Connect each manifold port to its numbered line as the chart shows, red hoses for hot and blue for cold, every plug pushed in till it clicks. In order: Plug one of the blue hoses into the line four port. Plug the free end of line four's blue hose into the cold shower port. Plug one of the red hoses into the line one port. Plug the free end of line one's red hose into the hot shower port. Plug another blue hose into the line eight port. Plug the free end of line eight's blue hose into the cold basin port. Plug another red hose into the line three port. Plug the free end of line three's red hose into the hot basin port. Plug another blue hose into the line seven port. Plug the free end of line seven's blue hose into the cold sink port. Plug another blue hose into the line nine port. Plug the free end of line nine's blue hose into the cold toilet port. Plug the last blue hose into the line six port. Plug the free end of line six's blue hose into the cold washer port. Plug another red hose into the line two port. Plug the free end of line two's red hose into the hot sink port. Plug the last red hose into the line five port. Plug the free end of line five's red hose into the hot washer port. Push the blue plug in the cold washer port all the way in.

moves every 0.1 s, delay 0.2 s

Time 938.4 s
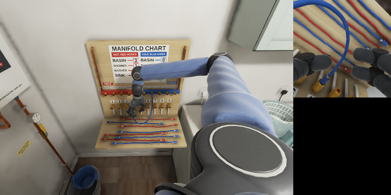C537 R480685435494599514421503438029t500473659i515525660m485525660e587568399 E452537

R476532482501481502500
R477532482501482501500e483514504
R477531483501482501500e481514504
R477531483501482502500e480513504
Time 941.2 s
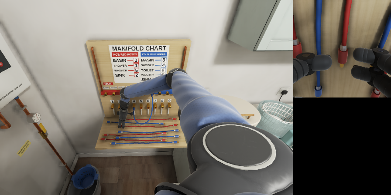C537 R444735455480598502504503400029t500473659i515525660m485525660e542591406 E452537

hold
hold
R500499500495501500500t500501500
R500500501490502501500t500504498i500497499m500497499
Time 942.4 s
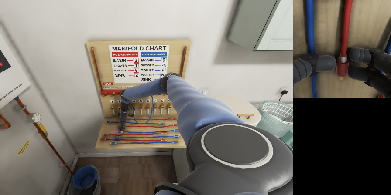C537 R444743455479597493503493400017t500480656i515519659m485520659e535597404 E452537

Rt500504501i500496500m500495500
Rt500505501m500495500
Ri500496501m500495500
Rt500504500i500496500m500499500
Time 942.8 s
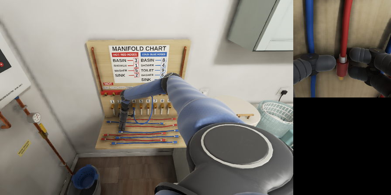C537 R444743456479598494503494400017t500480658i515519659m485519660e535597405 E452537

Rt500499500i500496500m500501500
Ri500495500
Rt500503499i500499500m500497499
Rt500509496i500495497m500492496
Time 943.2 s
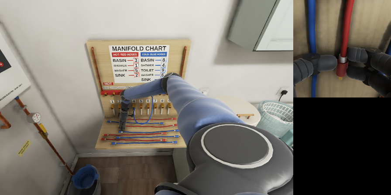C537 R444743456479598494503495400013t500481658i515515660m485518660e535597405 E452537

Rt500514493i500492495m500488494
Rt500515493i500490495m500489495
Rt500514493
Rm500489495
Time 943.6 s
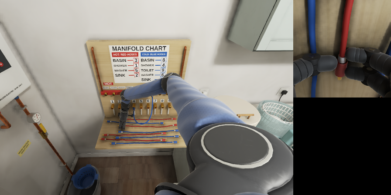C537 R444743456479598494503494400010t500482657i515513659m485515659e535597405 E452537

Rt500514493
hold
Rt500515493
hold
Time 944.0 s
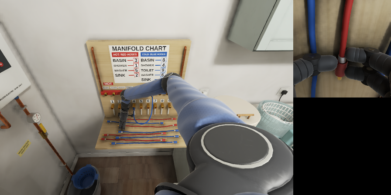C537 R444743456479598494503494400010t500482658i515513659m485515659e535597405 E452537

R501499496
R501496496
R500488498
R500481498i500489494m500487494
R501484487
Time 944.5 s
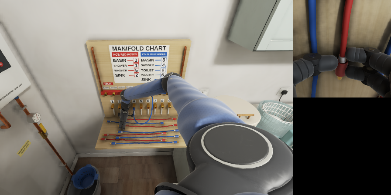C537 R444742455479598493503494400009t500483658i515513659m485515660e536596404 E452537

R501493470
R501497459e514498500
R501498451
R502499447
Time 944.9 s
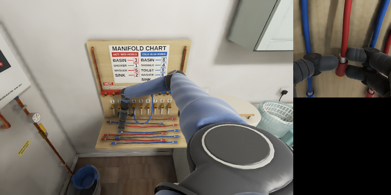C537 R444737449479598493503493400009t500483658i515513660m485515660e541593405 E452537

R502499447
R501499448499501500500
R500497450499502500500
R497493468500507500500
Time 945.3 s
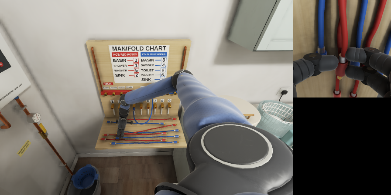C537 R445737427479598493502494400009t500483658i515513660m485515660e550593405 E452537

R494488494500513500500e502499500
R492486510500517500500e497498501
R491485516500518500500e495498501
R491485518500517500500
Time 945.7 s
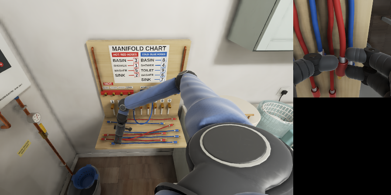C537 R443735415479598496491494401009t500483658i515513660m485515660e554593404 E452537

R491485519501517499500
R492485518501518499500
R491485518501518499500
R491485518501518499500
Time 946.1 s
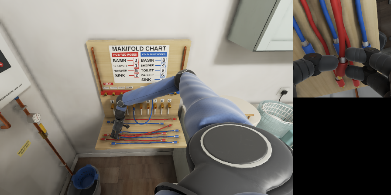C537 R439729423479598503465495407009t500483658i515513660m485515660e552592404 E452537

R491485518501518499500
R490484518501517499500
R491485518501517499500
R491485518501518499500e483498502
